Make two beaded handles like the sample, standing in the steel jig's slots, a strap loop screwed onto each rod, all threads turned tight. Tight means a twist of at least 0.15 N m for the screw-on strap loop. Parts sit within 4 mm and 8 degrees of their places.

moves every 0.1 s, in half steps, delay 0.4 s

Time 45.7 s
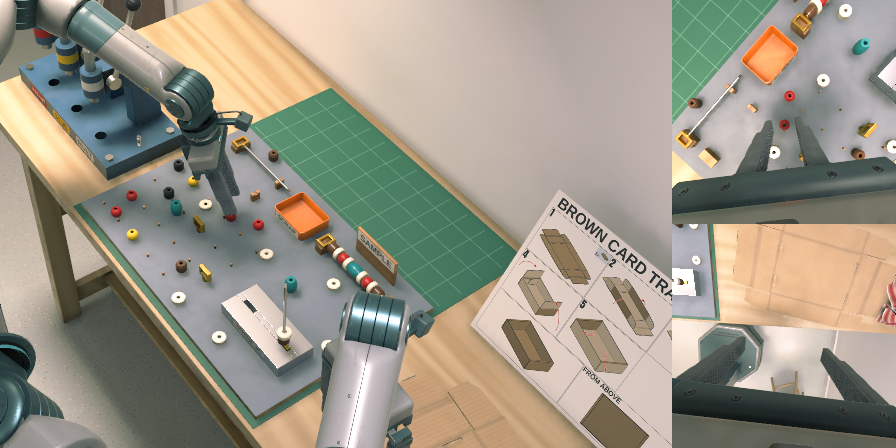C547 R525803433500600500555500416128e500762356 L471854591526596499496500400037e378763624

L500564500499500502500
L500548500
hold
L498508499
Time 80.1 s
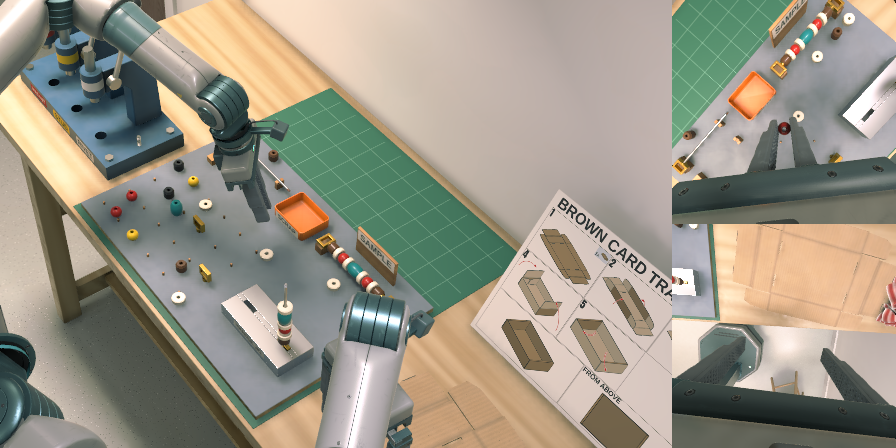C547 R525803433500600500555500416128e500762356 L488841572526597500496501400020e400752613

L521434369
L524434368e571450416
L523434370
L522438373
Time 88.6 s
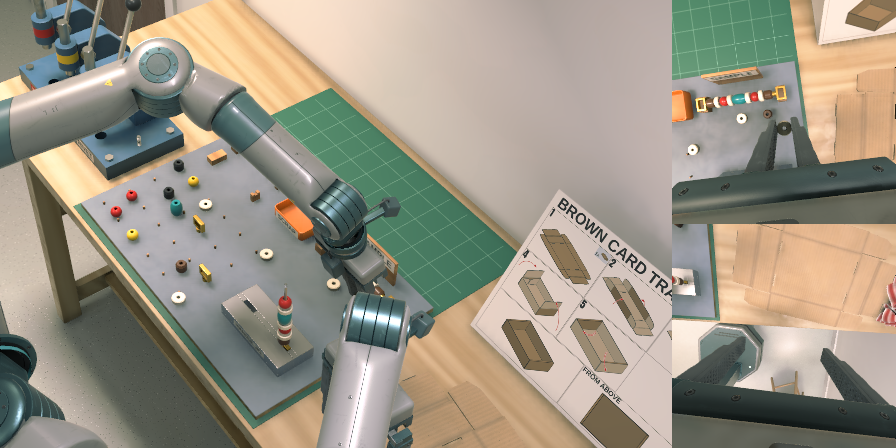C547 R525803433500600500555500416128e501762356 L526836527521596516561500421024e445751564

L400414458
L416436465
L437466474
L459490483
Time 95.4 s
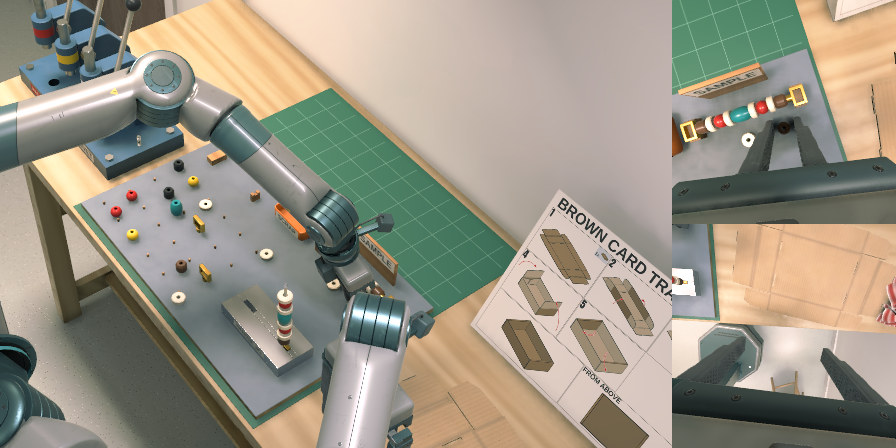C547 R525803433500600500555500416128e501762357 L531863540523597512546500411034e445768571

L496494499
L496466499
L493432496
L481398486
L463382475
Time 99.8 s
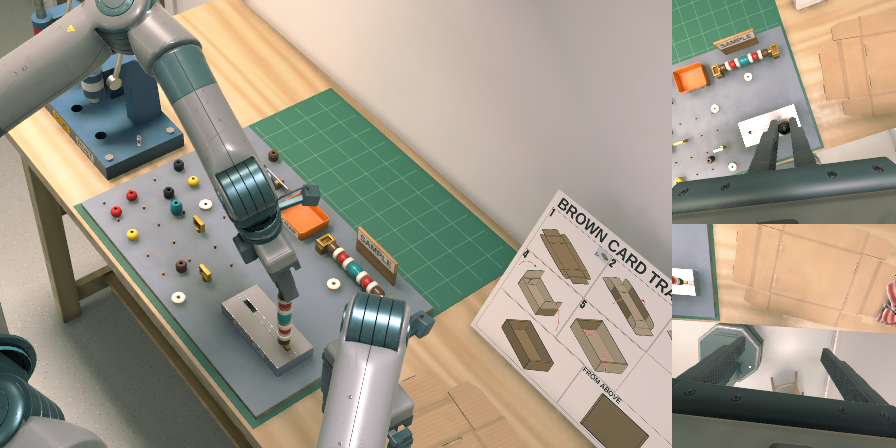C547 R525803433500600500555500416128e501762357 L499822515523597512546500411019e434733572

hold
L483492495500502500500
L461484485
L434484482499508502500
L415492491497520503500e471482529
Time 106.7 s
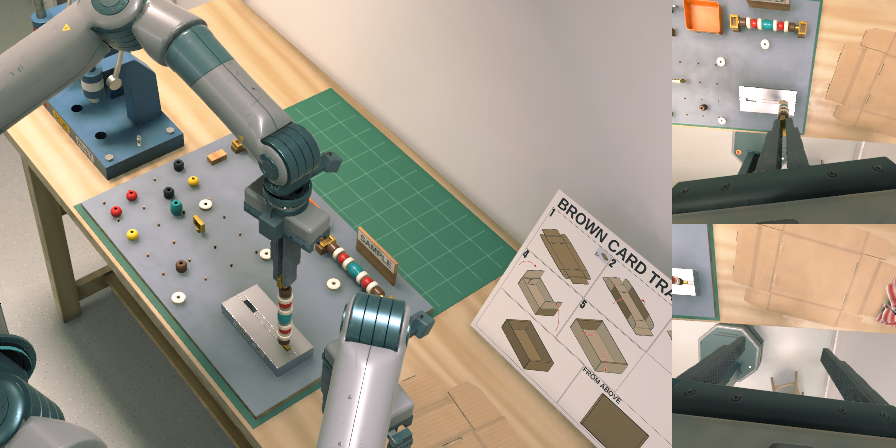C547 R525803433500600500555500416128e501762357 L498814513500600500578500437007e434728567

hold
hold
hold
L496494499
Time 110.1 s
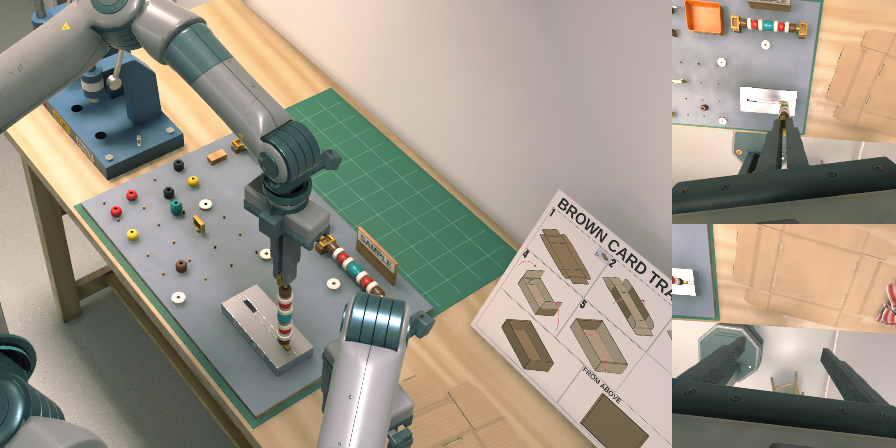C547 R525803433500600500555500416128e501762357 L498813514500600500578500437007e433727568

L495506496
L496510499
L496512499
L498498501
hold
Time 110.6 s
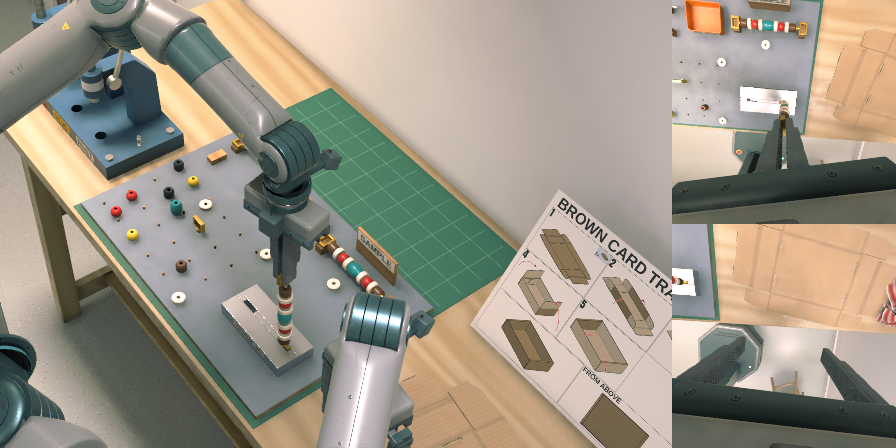C547 R525803433500600500555500416128e501762357 L497813514500600500578500437007e433727568

L498498501
hold
hold
hold
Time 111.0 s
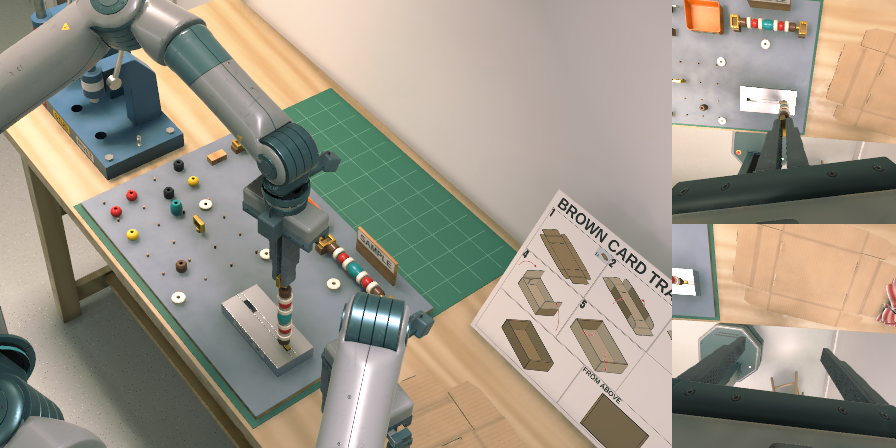C547 R525803433500600500555500416128e501762357 L497814514500600500578500437007e434728568

L496494499
L498492499
hold
hold
L496496501
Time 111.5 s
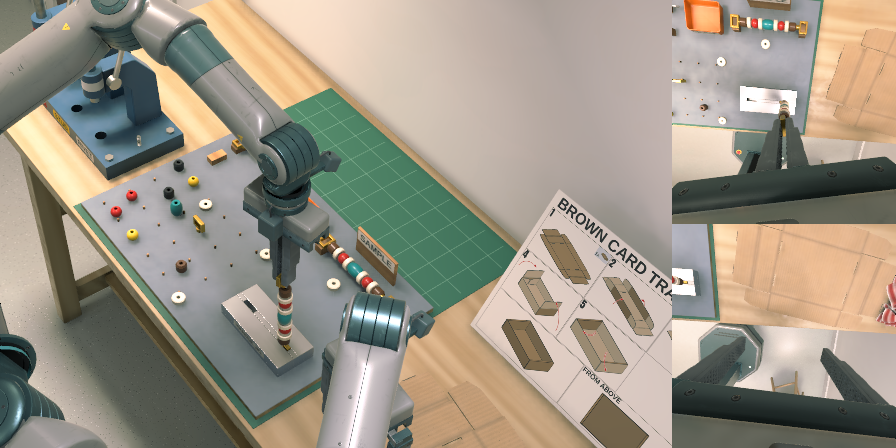C547 R525803433500600500555500416128e501762357 L497813514500600500578500437007e434728568

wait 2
L498500501
L500502500
L500506500
L500510500
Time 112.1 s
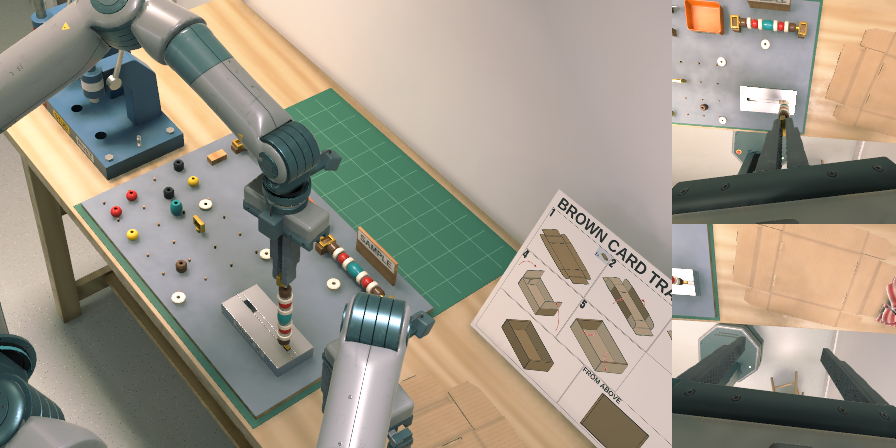C547 R525803433500600500555500416128e501762357 L497813513500600500578500437007e433727567

L498512501
L496498501
hold
hold
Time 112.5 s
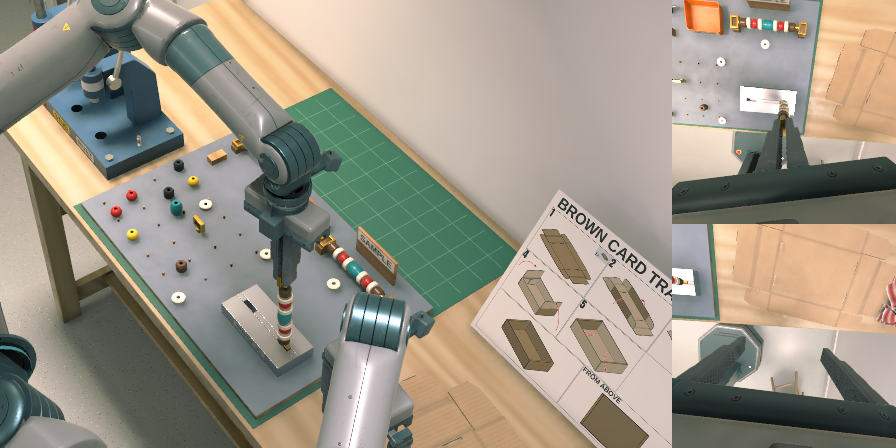C547 R525803433500600500555500416128e501762357 L498814513500600500578500437007e434728567

hold
hold
hold
L498494501
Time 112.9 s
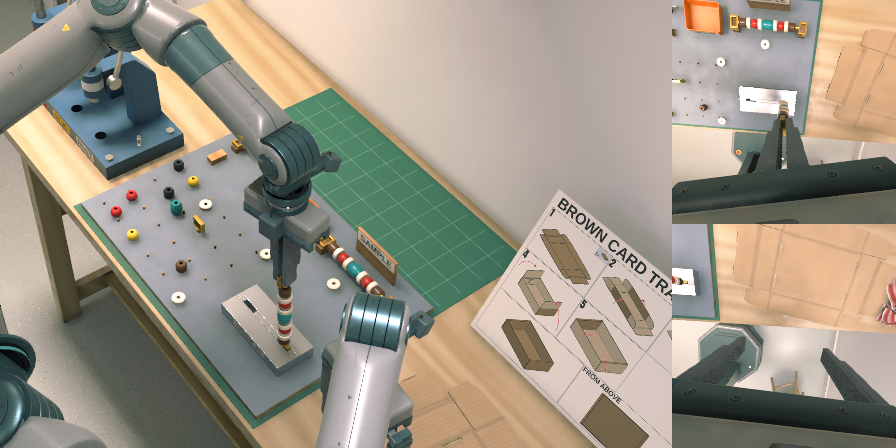C547 R525803433500600500555500416128e501762357 L498814513500600500578500437007e434728567

L498492501
hold
hold
hold
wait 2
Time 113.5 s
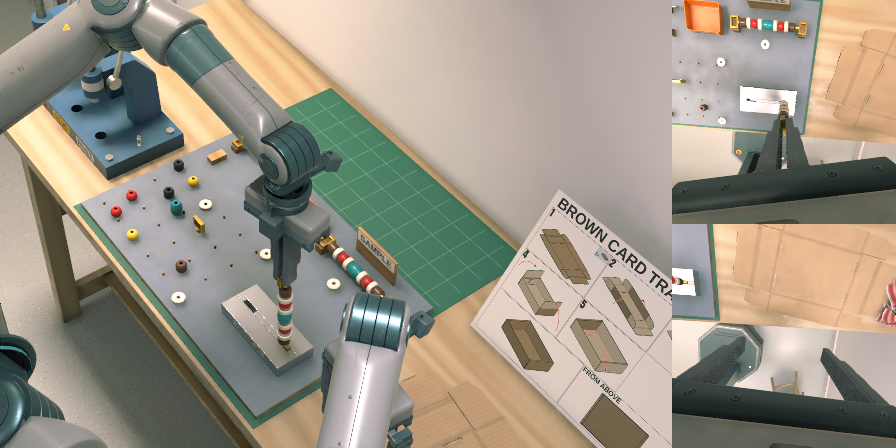C547 R525803433500600500555500416128e501762357 L498813514500600500578500437007e434728567

L495502503
L495506503
L495510503
L496512501
L496498501
hold
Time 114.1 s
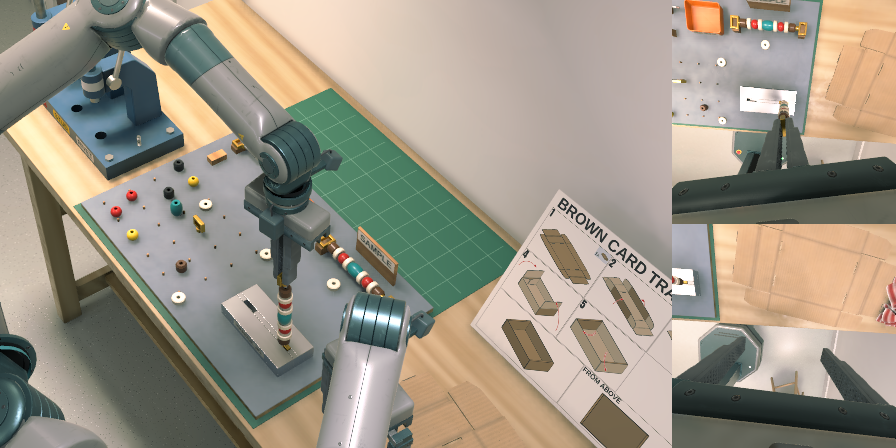C547 R525803433500600500555500416128e501762357 L498813514500600500578500437007e434728568

hold
hold
hold
hold
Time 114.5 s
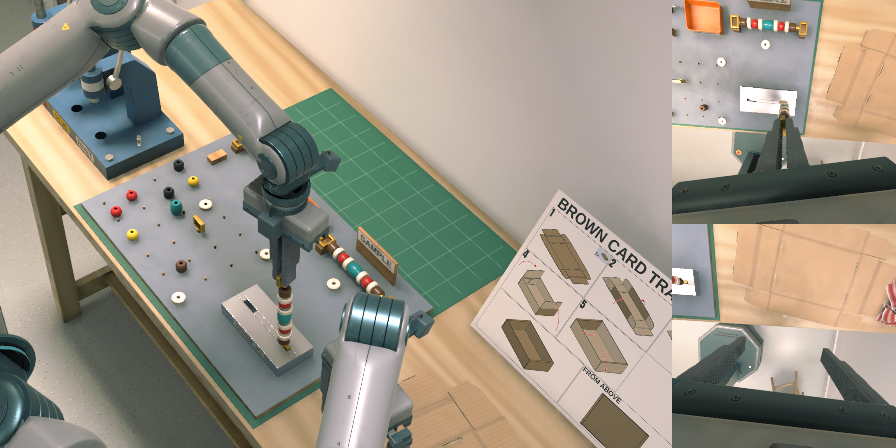C547 R525803433500600500555500416128e501762357 L497814514500600500578500437007e434728568

L496494499
L498492499
hold
L498494501
hold
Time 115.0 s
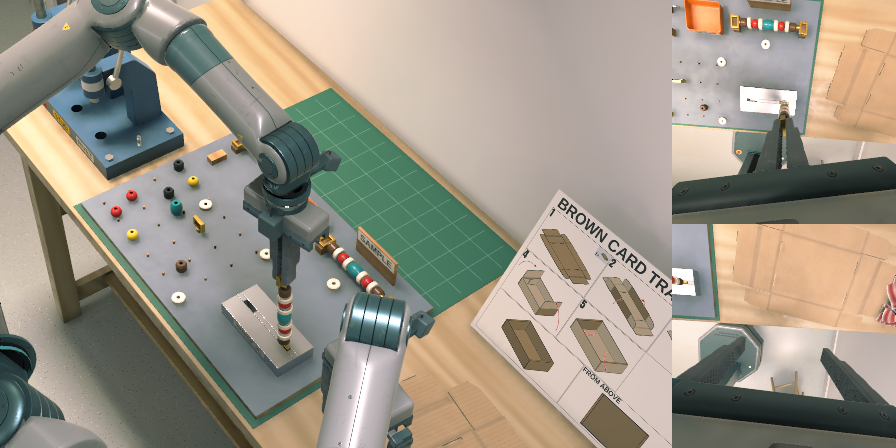C547 R525803433500600500555500416128e501762357 L497813514500600500578500437007e434728568

hold
hold
hold
L498502501
L499506502
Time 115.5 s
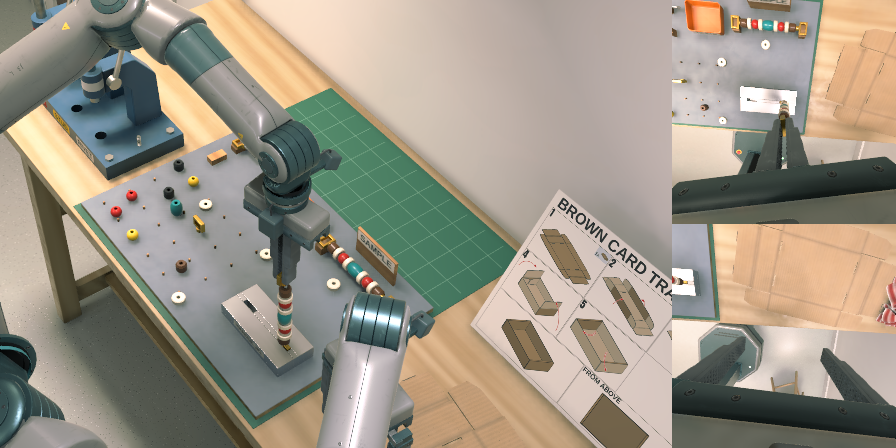C547 R525803433500600500555500416128e501762357 L498813514500600500578500437007e433727568

L499510502
L499512502
L498512499
L498512499
L496498501
L498498501
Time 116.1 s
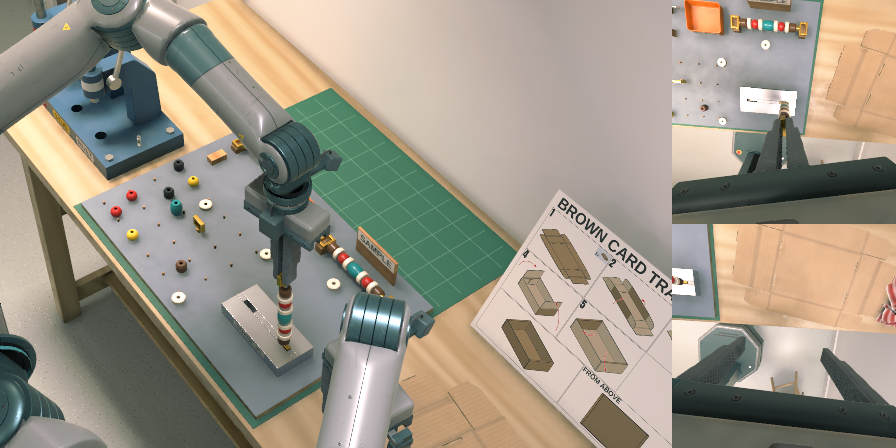C547 R525803433500600500555500416128e501762357 L498814514500600500578500437007e434728568

hold
hold
hold
hold
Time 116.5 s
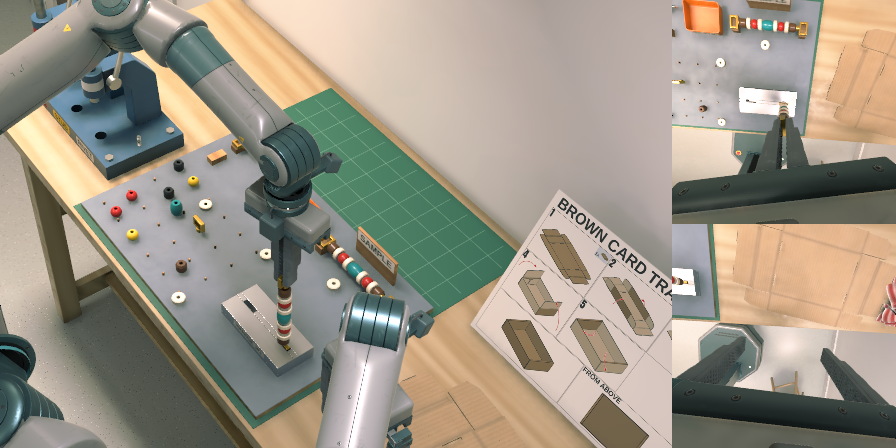C547 R525803433500600500555500416128e501762357 L498815514500600500578500437007e434729568

L496490499
L496484499
hold
L496488501
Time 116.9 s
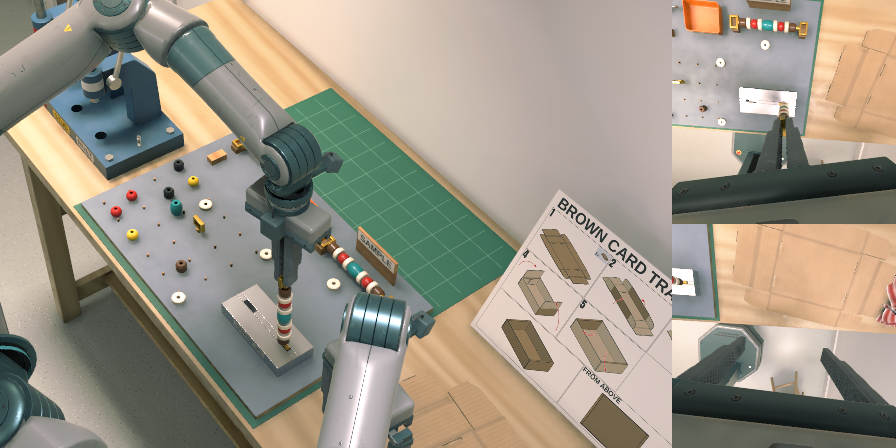C547 R525803433500600500555500416128e501762357 L498815514500600500578500437007e434729568

hold
hold
hold
hold
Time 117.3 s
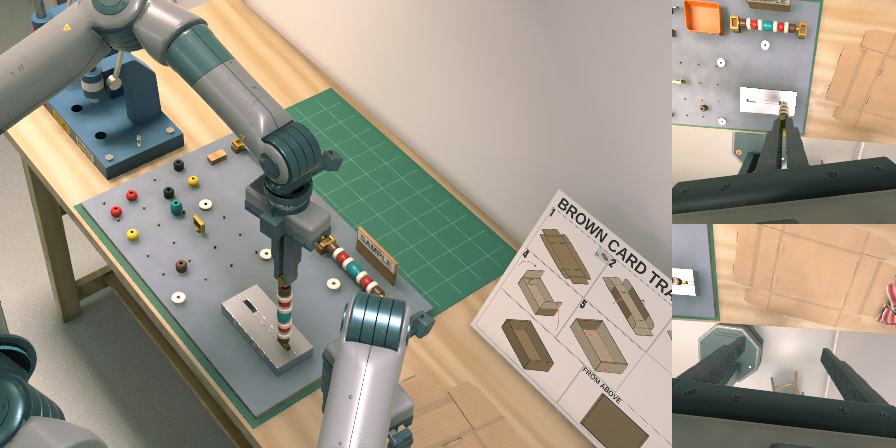C547 R525803433500600500555500416128e501762357 L498813514500600500578500437007e434728568

L494496498
L493498496
L493500494
L495504496
L495510496
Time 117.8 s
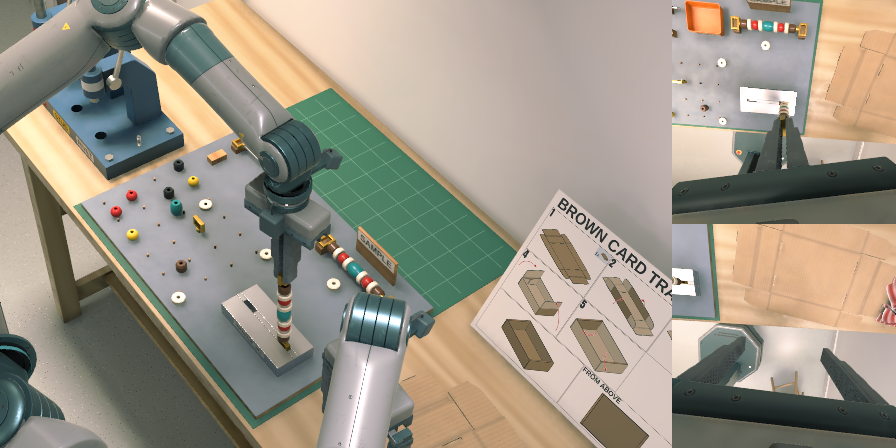C547 R525803433500600500555500416128e501762357 L498813514500600500578500437007e433728568

L496512499
L494514498
L494512498
L496498501500500500500
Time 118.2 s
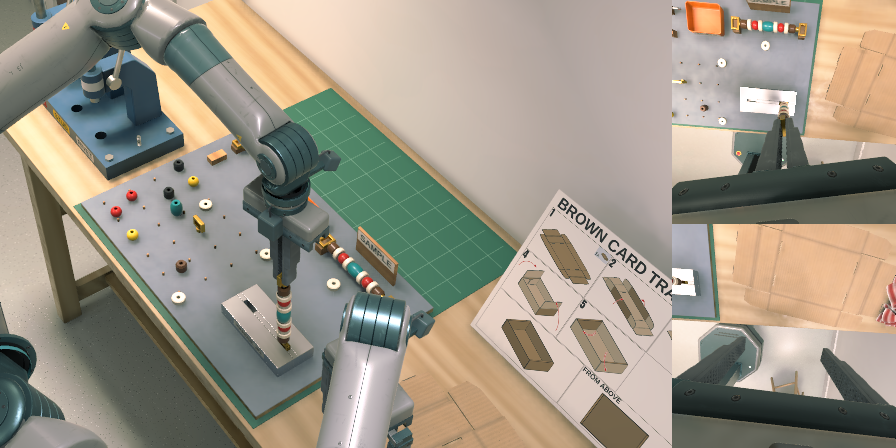C547 R525803433500600500555500416128e501762357 L498814513501600501578500437007e434727567

L496498499498500501500
hold
hold
hold
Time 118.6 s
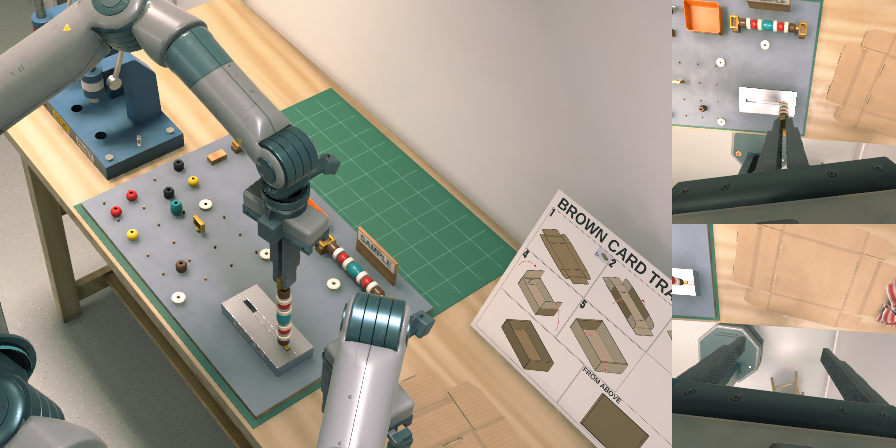C547 R525803433500600500555500416128e501762357 L498815513501600501578500437007e434728567

hold
L494490498
L494484498
L496482499
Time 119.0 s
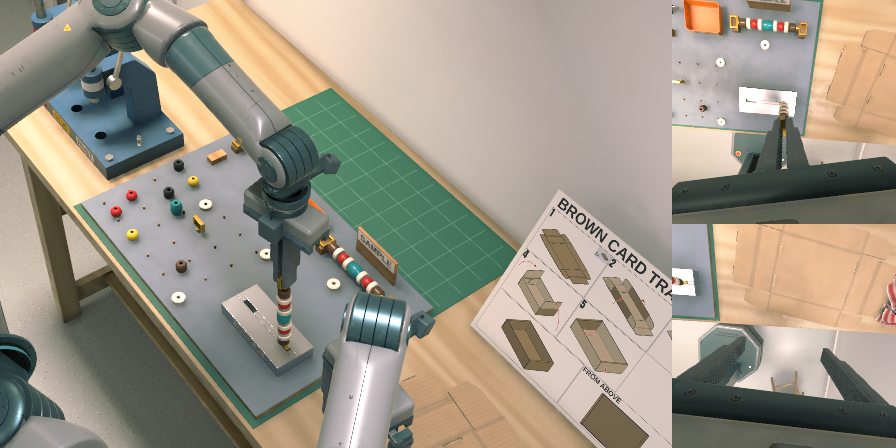C547 R525803433500600500555500416128e501762357 L498815513501600501578500437007e434728567

hold
hold
hold
L496498501
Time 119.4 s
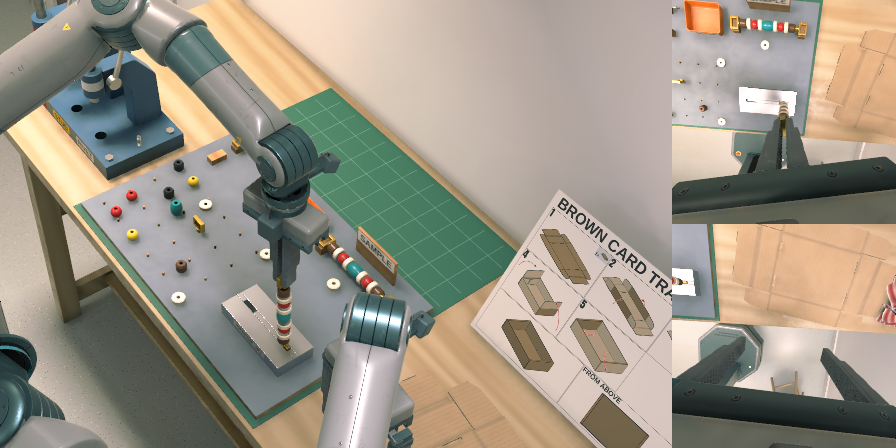C547 R526803433500600500555500416128e501762357 L498813513501600501578500437007e433727567

L497500503497502503500
L499504504
L499508504
L497512503
L496510501498500501500
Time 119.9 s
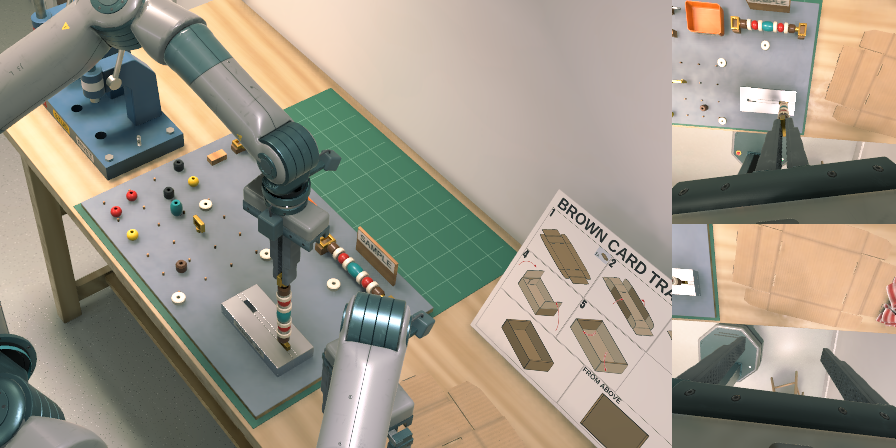C547 R525803433500600500555500416128e501762357 L498813514500600500578500437007e433727567

L496506501
hold
L496498501
hold
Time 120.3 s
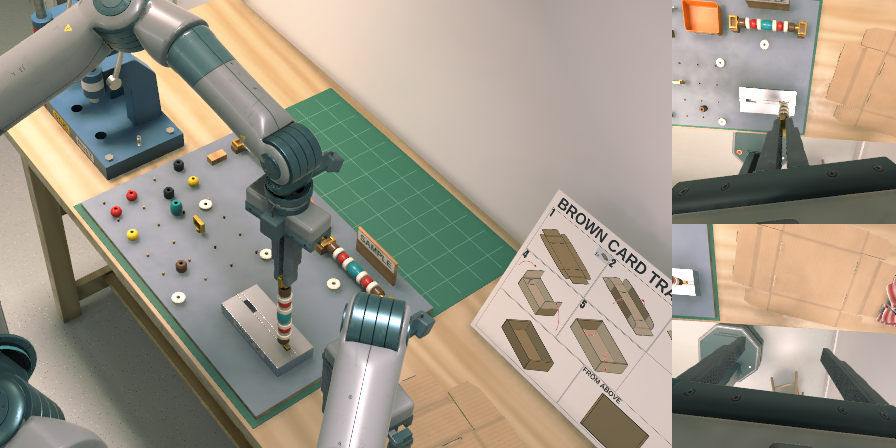C547 R525803433500600500555500416128e501762357 L498815514500600500577500437007e434729568

hold
L496498499500500500500
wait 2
L496498501498536499500
L496498501498576499500
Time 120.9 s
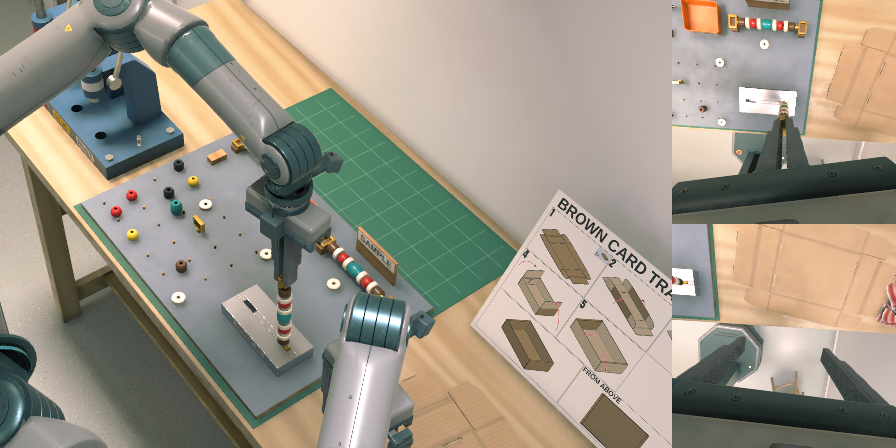C547 R526803433500600500555500416128e501762357 L498815514500600499577500437007e434729568

L496498501498614501500
L496498499498636501500
L498498499498646501500
L496498499498650499500
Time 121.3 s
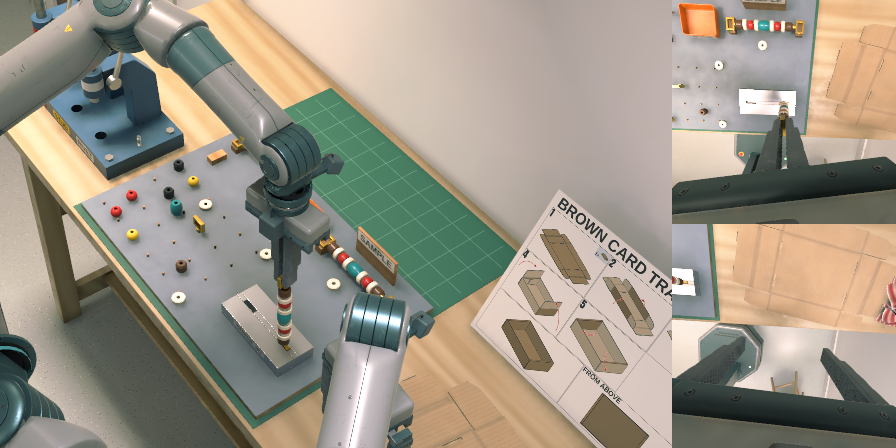C547 R525803433500600500555500416128e501762357 L498815514500600500560500420007e434730569

L496498501498652499500e511544513
L496498501498652499500
L496498499498652499500
L496498499498652499500
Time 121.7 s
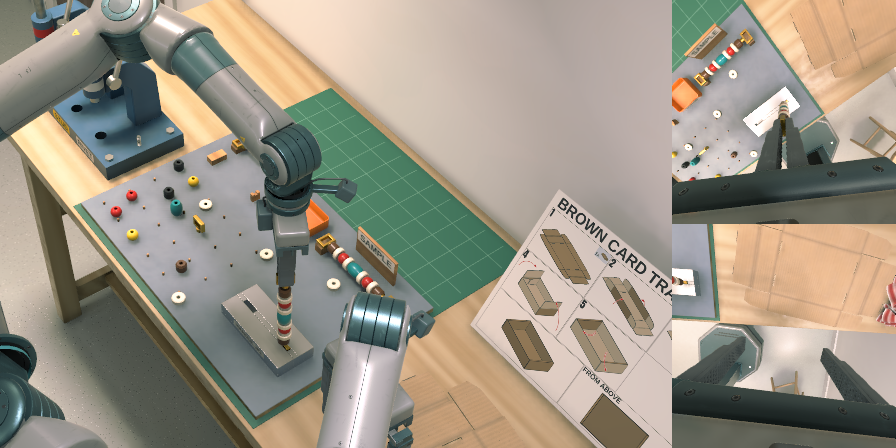C547 R526803433500600500555500416128e501762357 L498815514500600500483500401007e436738572

L496498499498652499500
L496498499498652499500e509536507
L498498499496654499500
L498498499496654499500
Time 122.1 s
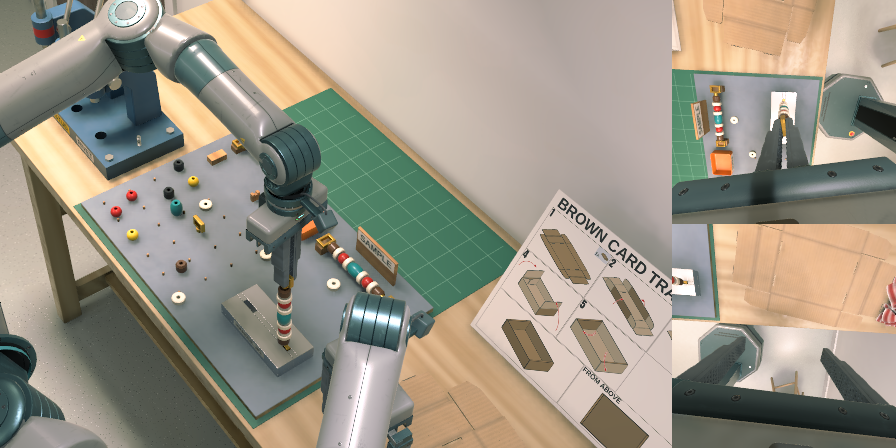C547 R525803433500600500555500416128e501762357 L498815514500600500414500449007e437744574

L496498499496654501500
L496498499498652501500
L496498499498652499500e508530500
L496498499498650499500
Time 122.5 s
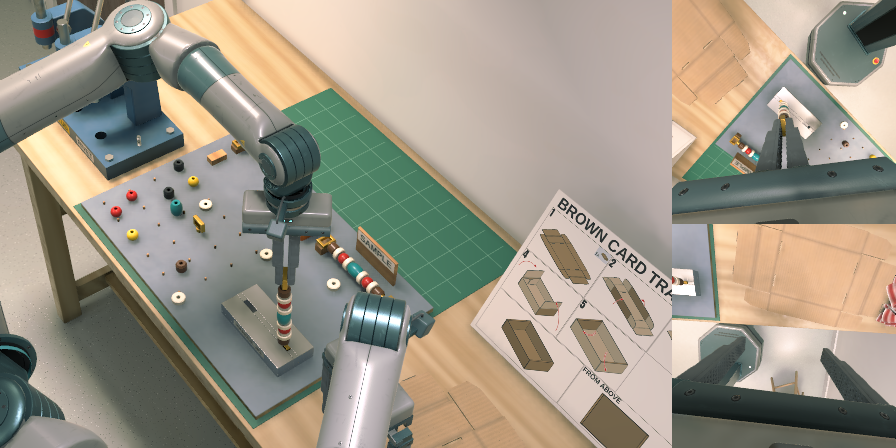C547 R525803433500600500555500416128e501762357 L498815514500600500406500533007e438749575

L494498498498642501500
L496498501498624501500
L496498501498584501500
hold
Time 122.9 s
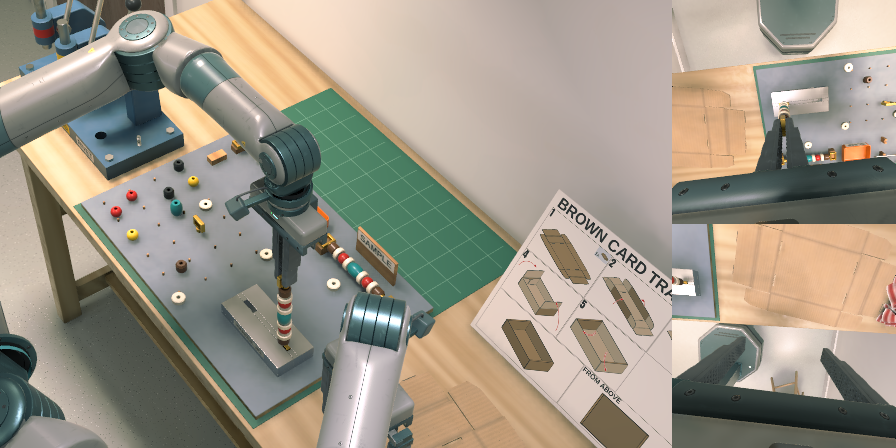C547 R525803433500600500555500416128e501762356 L498815514500600500454500589007e439754576

L496498501500516500500
hold
hold
hold
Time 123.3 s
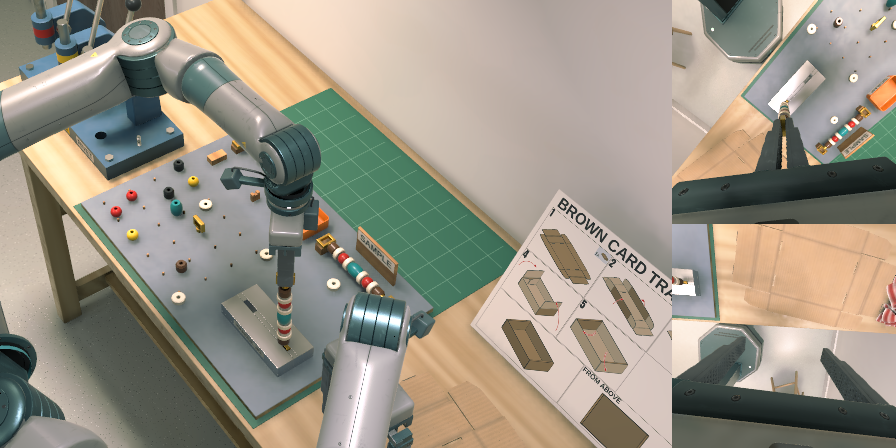C547 R525803433500600500555500416128e500762356 L498815514500600499507501600007e440757576

L496498501499500502534
hold
hold
hold
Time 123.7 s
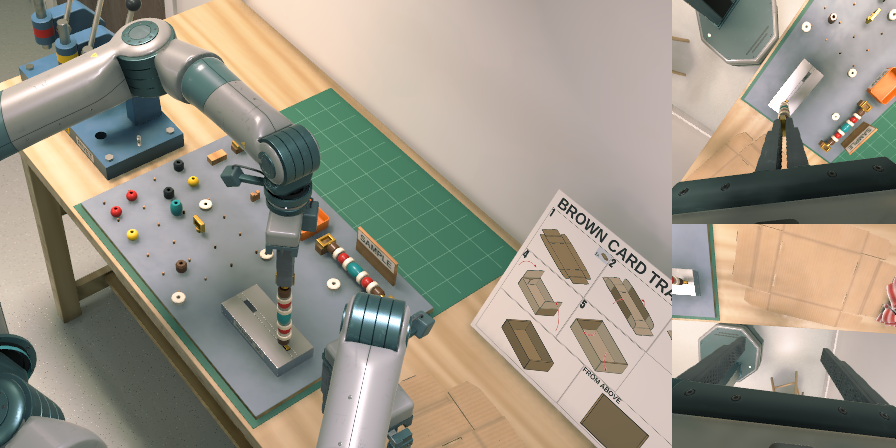C547 R525803433500600500555500416128e501762356 L498815514500600499509501600012e440757576

L498500499500480500500
L498500499500444500500e499490498
L498500499500404500500e495470496
L498500501500376500500
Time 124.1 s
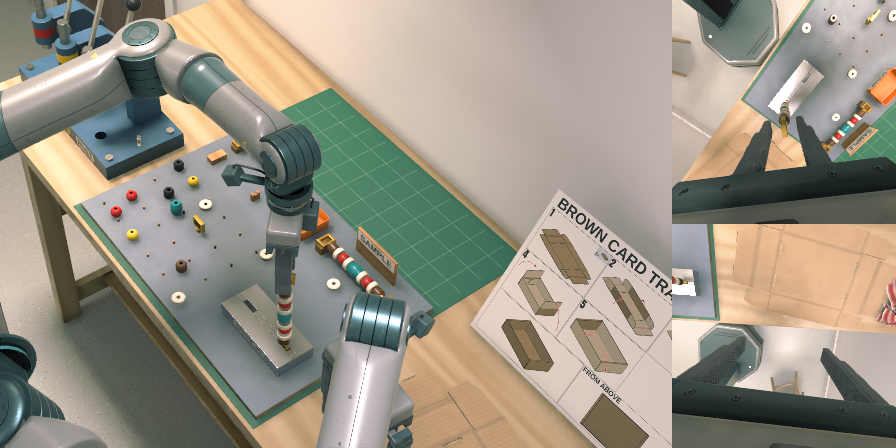C547 R525803433500600500555500416128e501762357 L498815514499600499509501600041e440757576

L498500501500360500500
L498502501500354500500
L498502501500350500500e495472495
L498502499500350500500
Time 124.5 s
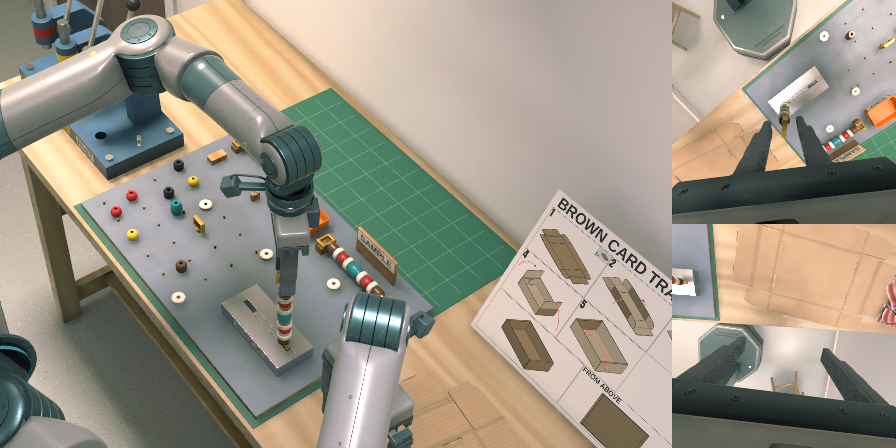C547 R525803433500600500555500416128e501762357 L498815514499600499458501591041e439753576

L496500499500350500500
L496500499500350500500
L498498501500350500500
L498498501500350500500e495468488
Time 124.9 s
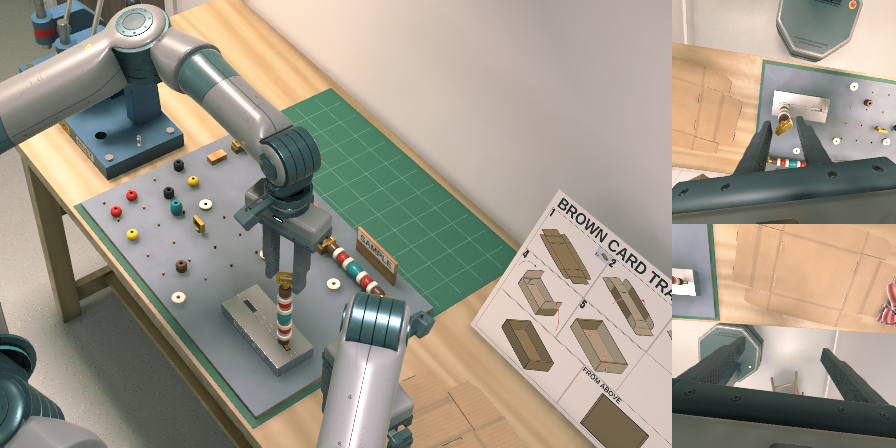C547 R525803433500600500555500416128e501762357 L498816514500600499408500539041e438748576

L498496501500350500500
L496496501500348500500
L496498501500344500500
L496498501500342500500e494458478
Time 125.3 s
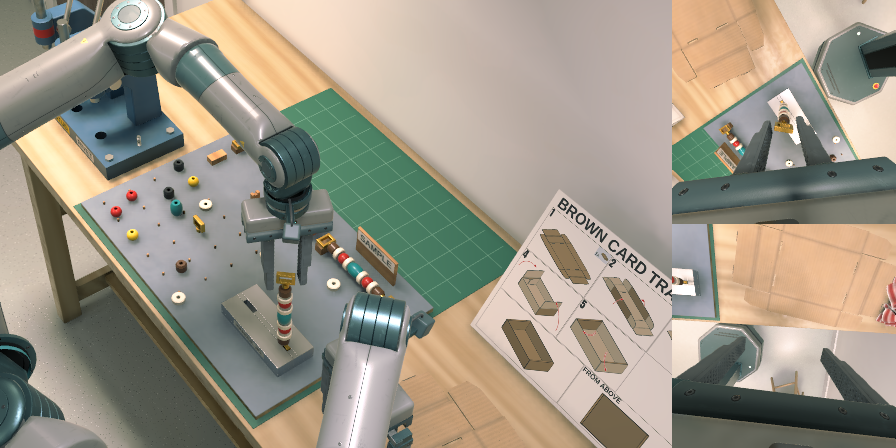C547 R525803433500600500555500416128e501762357 L498816514500600499415500447041e437744574

L498498501500342500500
L498498501500342500500
L498496501500342500500
L496496501500342500500
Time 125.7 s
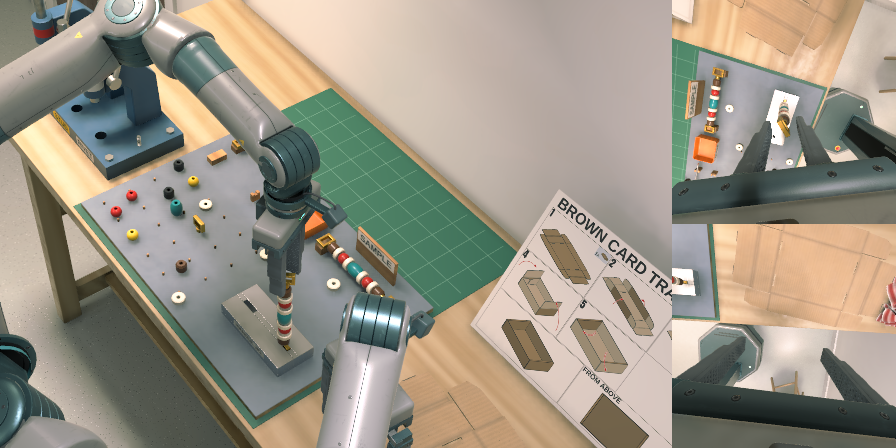C547 R525803433500600500555500416128e501762357 L498816514500600500487500401041e436737572

L496498501500346500500e494452463
L496498501500356500500
L498498499502372501500
L498496501500412500500
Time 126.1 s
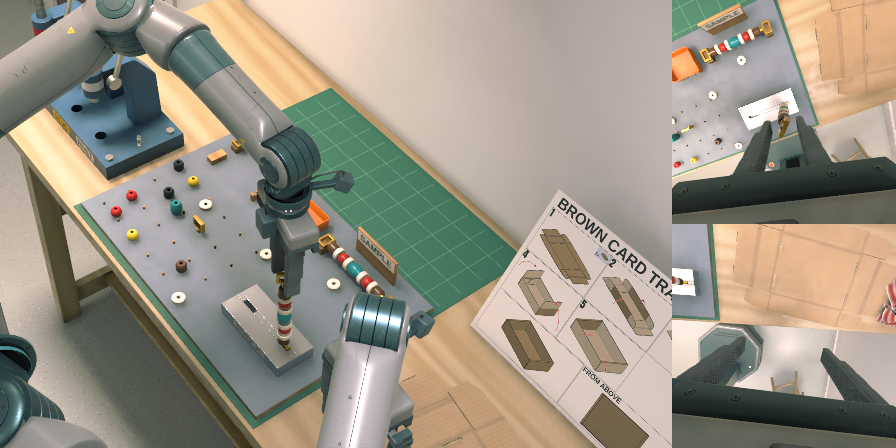C547 R525803433500600500555500416128e501762357 L498816514500600500561500421041e434729568

hold
L498498501
L496498501500496500500
hold
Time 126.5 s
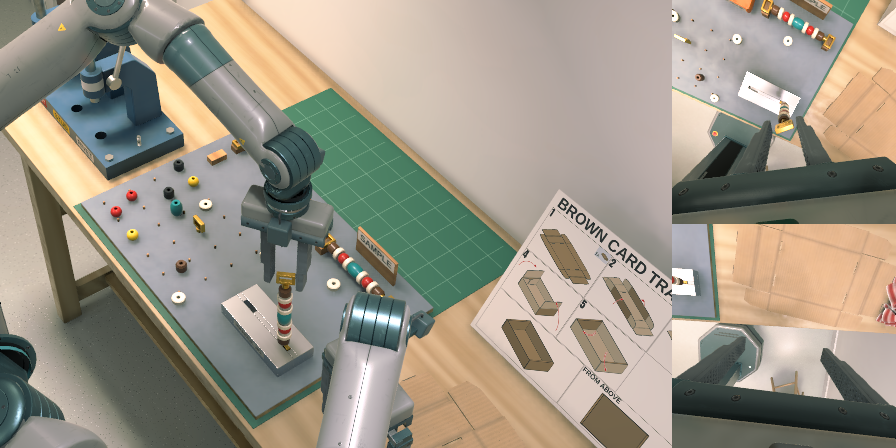C547 R525803433500600500555500416128e501762357 L498816514500600500599500483041e433722562

hold
hold
L498498501500500500460
hold
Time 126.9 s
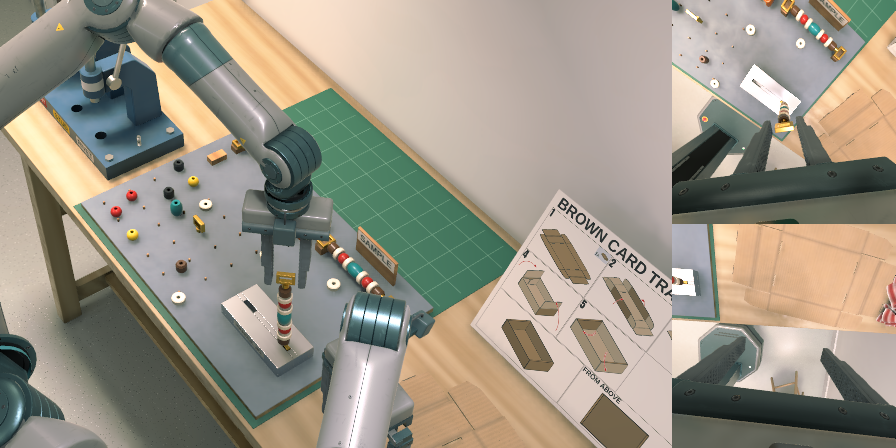C547 R525803433500600500555500416128e501762357 L498816514500600500600500491041e432721562

hold
hold
L496498499500520500500
L496500499500556500500
L496500499500598500500
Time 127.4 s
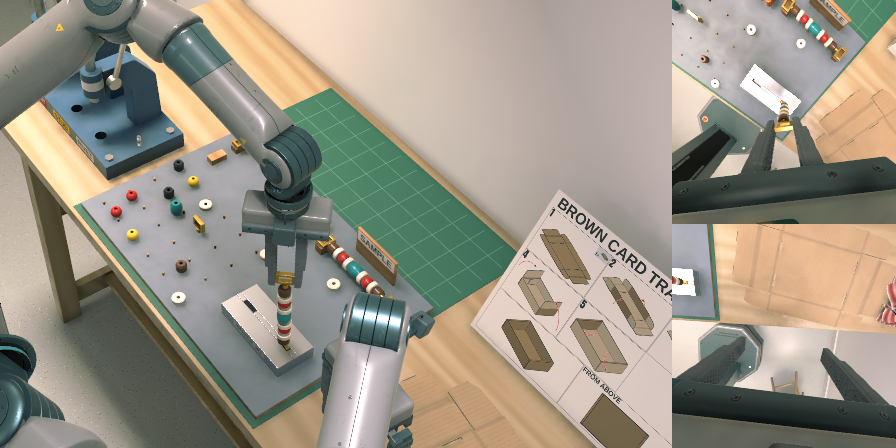C547 R525803433500600500555500416128e501762357 L498816514499600500600501491029e433721562

L498500501498628499500
L498500501498646501500
L498500501498654501500
L496500501498658501500
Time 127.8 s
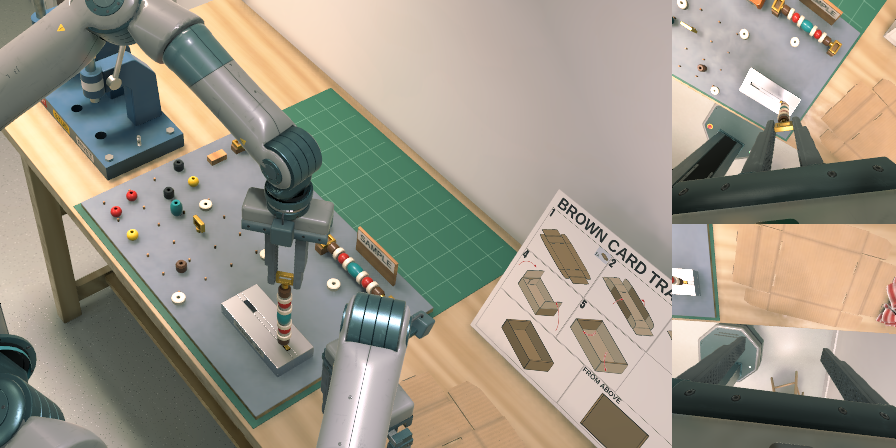C547 R525803433500600500555500416128e501762357 L498816514499600500594501466029e433724564

L496500499498658501500
L496500499498658501500e514550518
L496500501498658501500
L496500501498656501500
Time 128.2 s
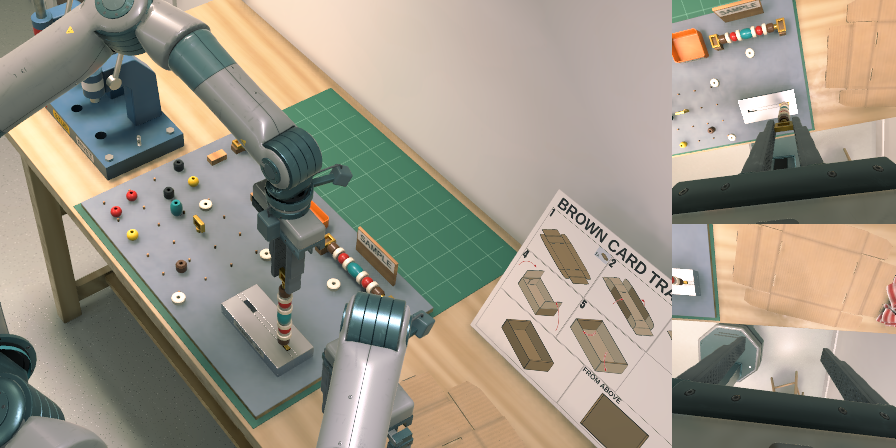C547 R525803433500600500555500416128e501762357 L498816514499600501537501407029e435732569

L496500501498654501500
L496500499498652501500
L496500499498650501500e511538507
L496500499498650501500
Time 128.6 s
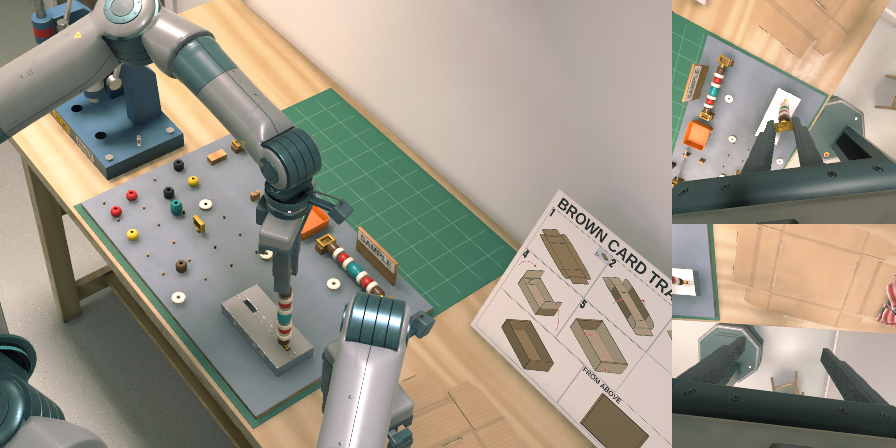C547 R525803433500600500555500416128e501762357 L498816514500600501441501419029e437739572

L494500498499650502500
L494500500499650502500
L496500501499650502500
L496500501499650504500
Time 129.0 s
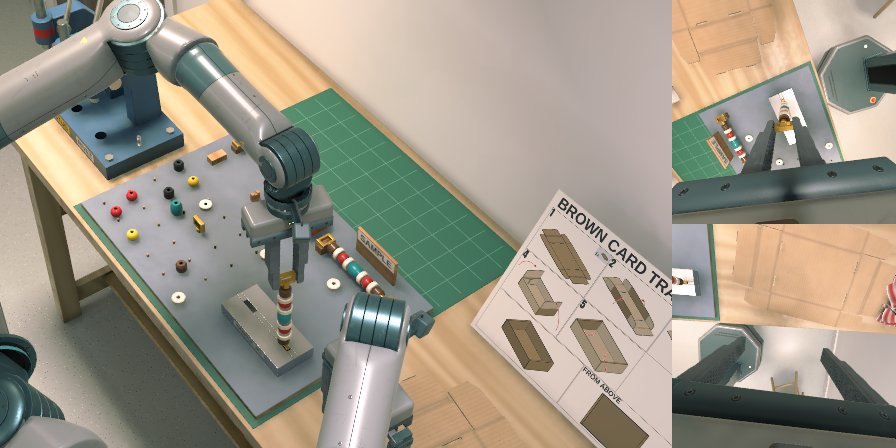C547 R525803433500600500555500416128e501762357 L498816514500600500400500491029e438745574

L496500501499650504500
L496500501499650502500e509526496
L496500501499642502500
L496500501499626502500
